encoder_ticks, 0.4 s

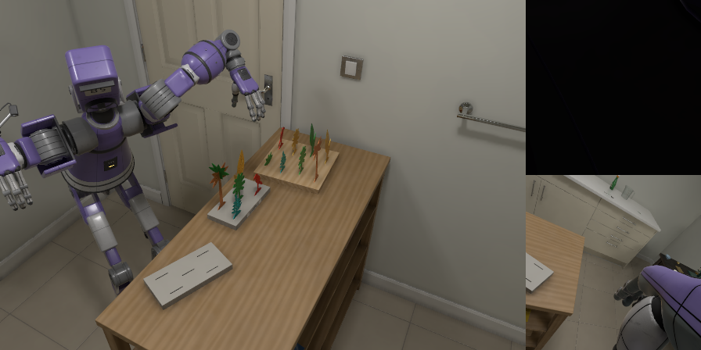R joints 159 78 -70 115 -81 108 -141, 377 -327 357, 0 0 -100, 100 0 0, 96, tips 15 -12 123, 21 106 124, 4 106 125, -13 107 122. L joints 154 -20 69 110 -93 -110 -90, 397 368 345, 0 0 -100, -100 0 0, 96, tips 15 12 123, 21 -106 124, 4 -106 125, -13 -107 122. Torso joints 361. Base. Camera 1410 -376 1042, -62 50 -61, 63 78 0
3856,2931,1247,3360,1127,3278,446,96,15,-12,123,21,106,124,4,106,125,-13,107,122,3796,1820,2835,3304,994,802,1023,96,15,12,123,21,-106,124,4,-106,125,-13,-107,122,361,0,0,2048

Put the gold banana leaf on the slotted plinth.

3855,2931,1247,3362,1127,3277,447,96,15,-12,123,21,106,124,4,106,125,-13,107,122,3775,1856,2806,3284,1045,801,1052,96,15,12,123,21,-106,124,4,-106,125,-13,-107,122,362,0,0,2048
